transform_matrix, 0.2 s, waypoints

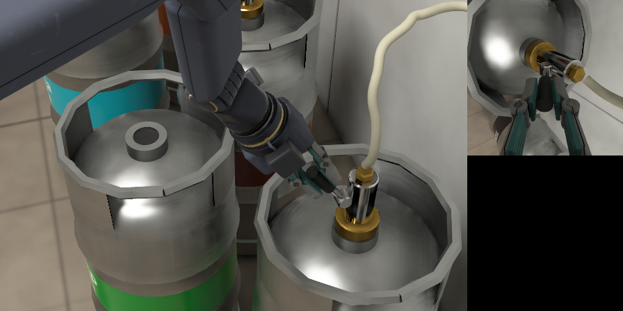R 571 319 674, 56 -1 -83, 83 0 56, 17. Camera 310 -250 1357, 18 67 -72, 96 -27 -2
matrix: 0.003 0.827 0.562 0.571 1.000 0.001 -0.007 0.319 -0.007 0.562 -0.827 0.674; gripper: 0.017

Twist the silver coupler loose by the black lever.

matrix: 0.002 0.890 0.456 0.573 1.000 -0.003 0.000 0.318 0.001 0.456 -0.890 0.672; gripper: 0.000
